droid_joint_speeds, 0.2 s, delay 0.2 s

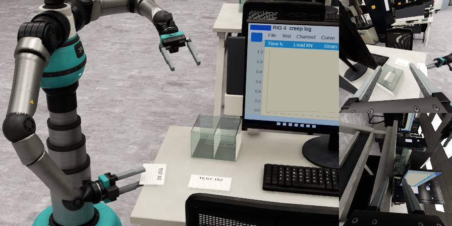R joints 2 56 -61 71 -149 -61 -77, 335 -228 7, 74 68 1, 0 -1 100, 36. L joints 77 67 -83 126 -100 24 -3, 429 45 287, 48 -77 -43, -87 -49 -9, 80. Torso joints 233. Camera 728 -1702 927, -18 89 -42, 98 19 -2

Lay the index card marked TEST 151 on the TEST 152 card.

[0.00, 0.00, 0.00, 0.00, 0.00, 0.00, 0.00, 1.00, 0.00, 0.00, 0.00, 0.00, 0.00, 0.00, 0.00, 0.00, 0.000]
